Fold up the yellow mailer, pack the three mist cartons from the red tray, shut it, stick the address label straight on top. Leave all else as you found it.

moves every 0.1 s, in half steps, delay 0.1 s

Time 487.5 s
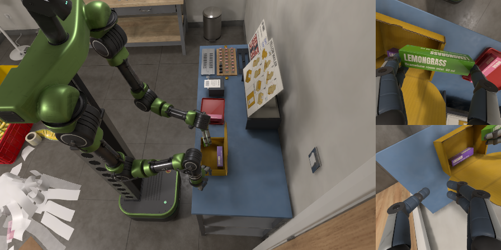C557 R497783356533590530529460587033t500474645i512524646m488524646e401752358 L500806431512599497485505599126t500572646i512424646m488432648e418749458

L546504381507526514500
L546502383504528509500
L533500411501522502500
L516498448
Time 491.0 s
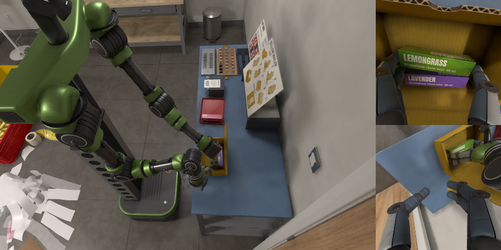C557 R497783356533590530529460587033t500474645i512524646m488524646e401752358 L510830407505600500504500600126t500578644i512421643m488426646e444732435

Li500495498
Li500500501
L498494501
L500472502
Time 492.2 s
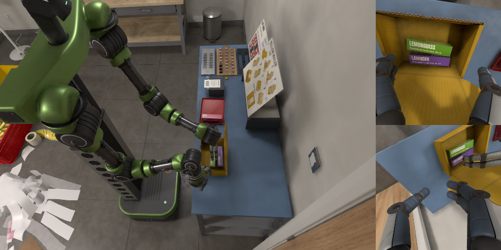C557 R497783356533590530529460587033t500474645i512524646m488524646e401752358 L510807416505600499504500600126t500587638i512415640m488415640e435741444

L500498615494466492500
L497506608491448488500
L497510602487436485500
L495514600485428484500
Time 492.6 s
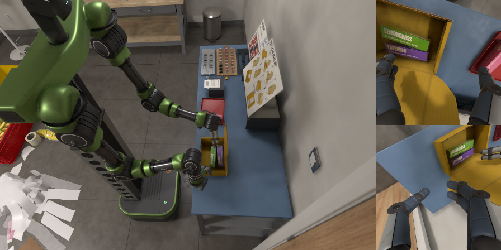C557 R497783356533590530529460587033t500474645i512524646m488524646e401752358 L510807435510599497484505599126t500587638i512415640m488415640e429745454

L496514598485426484500
L496514598485424484500
L496516598486424482500
L496514598486424482500
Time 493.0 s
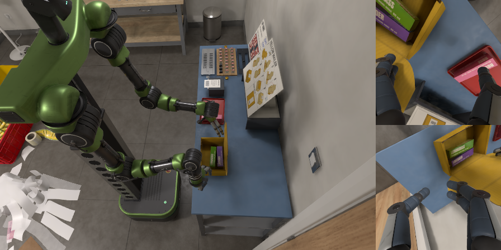C557 R497783356533590530529460587033t500474645i512524646m488524646e401752358 L510809451521598494446517582126t500587638i512415640m488415640e425748461

L494514597486426482500
L496514598485426484500
L494516595485426484500
L496514596485424484500
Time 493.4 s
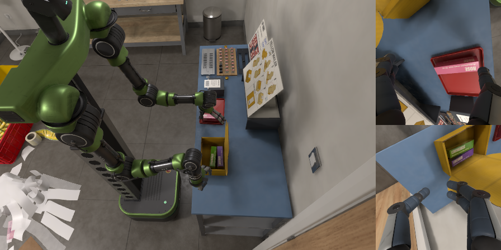C557 R497783356533590530529460587033t500474645i512524646m488524646e401752358 L510812467533594498419529550126t500587638i512415640m488415640e420749466

L495514589485428484500
L495510565489448487500
L496504534
hold
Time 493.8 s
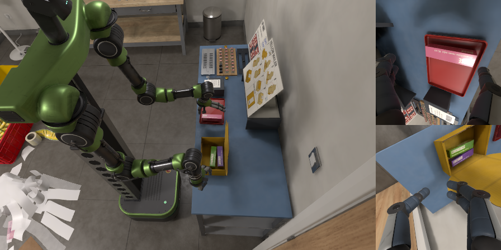C557 R497783356533590530529460587033t500474645i512524646m488524646e401752358 L510814481540592504409539514126t500587638i512415640m488415640e417750470

L500498502
hold
hold
L500522500498500524500
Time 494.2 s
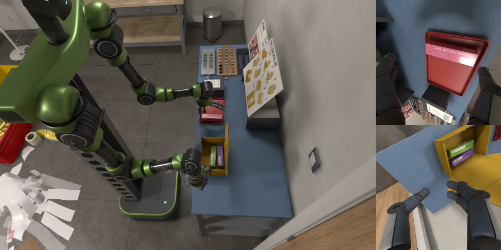C557 R497783356533590530529460587033t500474645i512524646m488524646e401752358 L510814482541591505409540513126t500587638i512415640m488415640e417750470

L500544498495498546500
L504556499493498558500
L506556499493498558500
L504546501494500544500
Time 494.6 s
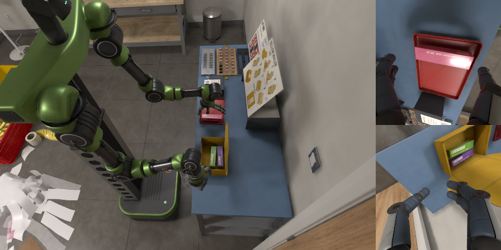C557 R497783356533590530529460587033t500474645i512524646m488524646e401752358 L510822482518598502402518511126t500587638i512415640m488415640e430746471

L500536500497500532500
L494528499
L494520499
hold
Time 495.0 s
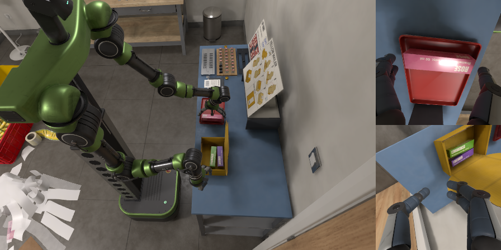C557 R497783356533590530529460587033t500474645i512524646m488524646e401752358 L510828482500600500401500511126t500587638i512415640m488415640e447738473

hold
hold
hold
hold
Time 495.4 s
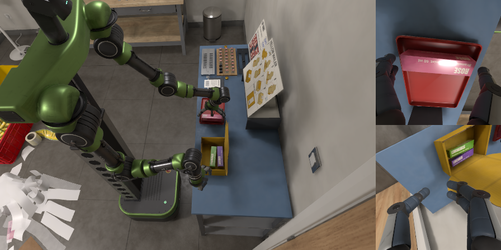C557 R497783356533590530529460587033t500474645i512524646m488524646e401752358 L510829482500600500401500511126t500587638i512415640m488415640e449737473

hold
hold
hold
L496498499
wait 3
Lt500491506i500510506m500508505
Lt500487507i500514507m500511507
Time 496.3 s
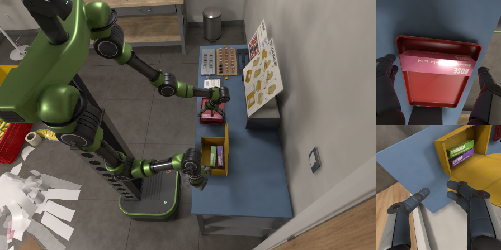C557 R497783356533590530529460587033t500474645i512524646m488524646e401752358 L510829481500600500401500511126t500587638i512415640m488415640e449737473

Lt500487506i500514505m500511506
Lt500488502i500511502m500512503
Lt500499501i500499500m500500499
Lt500496502i500501501m500500501
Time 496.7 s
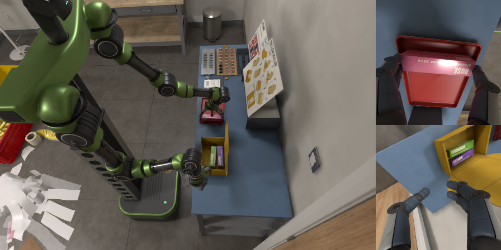C557 R497783356533590530529460587033t500474645i512524646m488524646e401752358 L510829481500600500401500511126t500576644i512426645m488425646e449737473

Lt500492504i500505503m500503502
Lt500492503
L496494499500500492500t500489504i500511504m500510504
L494484499502500476500m500509504
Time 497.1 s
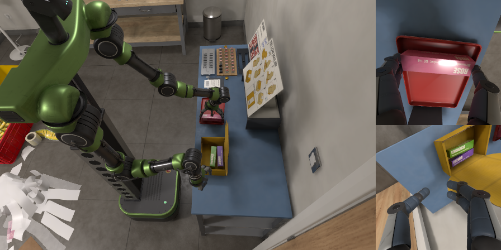C557 R497783356533590530529460587033t500474645i512524646m488524646e401752358 L510829481500600500401500511126t500575645i512425646m488425645e449737473

L492472500503500462500t500489503
L490456500505500454500
L490432500506500458500
L482418500508510467500
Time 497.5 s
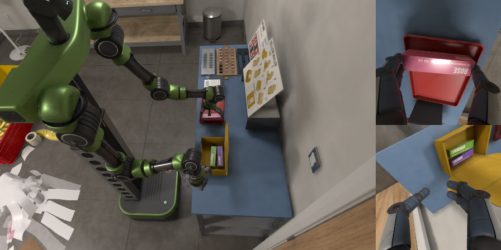C557 R497783356533590530529460587033t500474645i512524646m488524646e401752358 L510826481517599502402517511126t500574645i512427646m488426647e434745472

L465420500513532478500
L446430502520554486500
L434438503524568495500
L438446485524570502500
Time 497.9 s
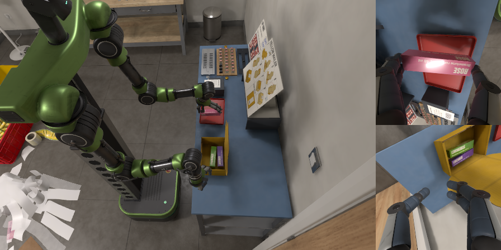C557 R497783356533590530529460587033t500474645i512524646m488524646e401752358 L505813482533594504408531526126t500574645i512427646m488426647e417750470

L459464449519568507500
L482482411512570511500
L500492387502574517500
L506496378497576520500
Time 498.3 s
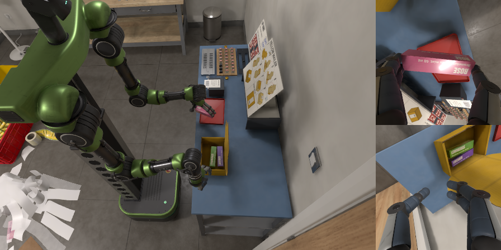C557 R497783356533590530529460587033t500474645i512524646m488524646e401752358 L497806475532595501426524563126t500574645i512427646m488426647e406752468

L506496376500572518500
L505498376505568515500
L503496373511564515500
L503496373513558513500
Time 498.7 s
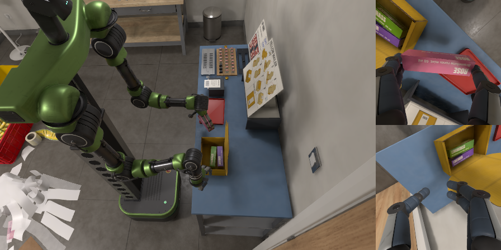C557 R497783356533590530529460587033t500474645i512524646m488524646e401752358 L498806454519598491457517589126t500574645i512427646m488426647e411751465

L502498371514548511500
L499500372512540509500
L497504372510534509500
L497504374508532510500
